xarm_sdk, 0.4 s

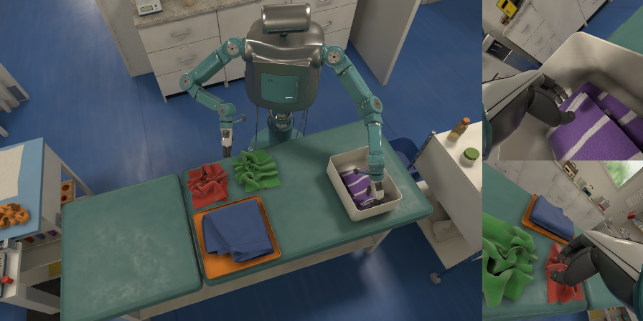R 464 -210 846, 10 1 -99, 99 6 10, 27, tips 15 26 124, 21 68 125, 4 68 125. L 566 517 760, -9 -5 -99, -87 -48 11, 30, tips 16 -24 124, 21 -69 125, 4 -69 125. Base. Camera 1376 145 2253, -52 -17 -84, -21 98 -7
right.set_servo_cartesian([464.1, -210.5, 846.1, 174.1, -0.4, 93.3])
right.set_gripper_position(243)
right.move_thumb(15.2, 25.8, 124.4)
right.move_index(21.1, 68.0, 125.2)
right.move_middle(4.2, 68.5, 125.0)
left.set_servo_cartesian([565.7, 516.7, 760.3, 173.9, 0.1, -61.4])
left.set_gripper_position(268)
left.move_thumb(15.6, -24.0, 124.0)
left.move_index(21.1, -69.2, 125.5)
left.move_middle(4.0, -69.5, 124.9)
base.move(0.0, 0.0, 0.0)

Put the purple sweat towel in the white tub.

right.move_thumb(15.2, 25.6, 124.4)
right.move_index(21.1, 67.8, 125.2)
left.set_servo_cartesian([566.7, 517.0, 807.2, 180.1, 0.2, -61.4])
left.set_gripper_position(270)
left.move_thumb(15.9, -24.7, 124.1)
